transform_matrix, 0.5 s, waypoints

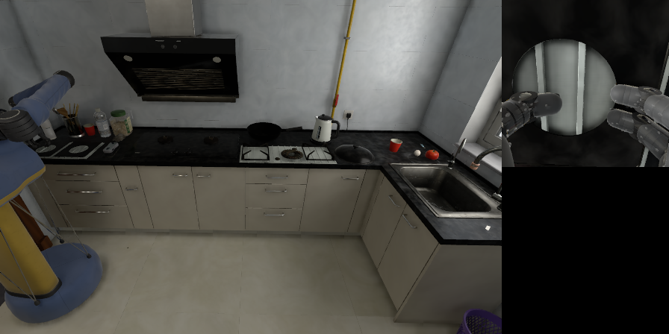R 595 300 850, 0 -2 -100, -8 100 -2, 51, tips 0 -37 160, 15 36 162, -15 36 163. Base. Camera -945 -1507 1754, 85 9 -53, 11 -99 1
matrix: -0.997 -0.079 0.005 0.595 -0.079 0.997 -0.023 0.300 -0.003 -0.023 -1.000 0.850; gripper: 0.051; thumb: 0.000 -0.037 0.160; index: 0.015 0.036 0.162; middle: -0.015 0.036 0.163
base: 0.000 0.000 0.000

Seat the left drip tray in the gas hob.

matrix: -0.997 -0.078 0.004 0.591 -0.078 0.996 0.036 0.325 -0.007 0.036 -0.999 0.877; gripper: 0.050; index: 0.015 0.035 0.162; middle: -0.015 0.036 0.161
